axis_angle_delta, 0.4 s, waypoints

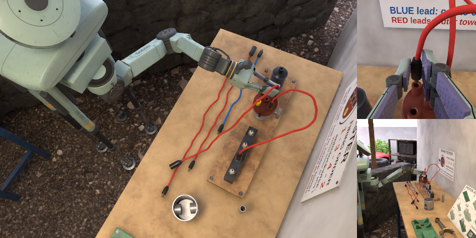R 818 235 198, 97 9 -24, 9 -100 0, 15. Camera 860 -307 1145, -28 28 -92, 87 48 -11

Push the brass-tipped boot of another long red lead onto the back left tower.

position: 0.1 -0.1 -0.7; rotation: -0.34 0.88 -0.33 0.1; gripper: 0.8
